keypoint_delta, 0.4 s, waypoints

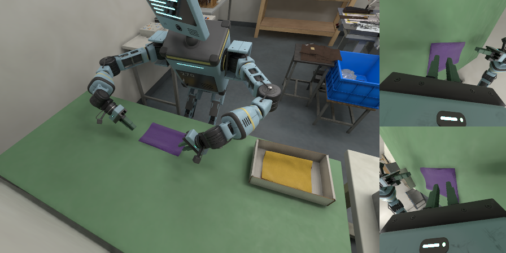R -332 670 628, 66 68 -32, -61 73 30, 18. L -66 671 494, -65 69 32, -62 -73 30, 18. Base. Camera 751, -4 73 68, 100 5 0

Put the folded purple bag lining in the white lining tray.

R511493500484525513500499499 L492493509521523494499496499 B500500500
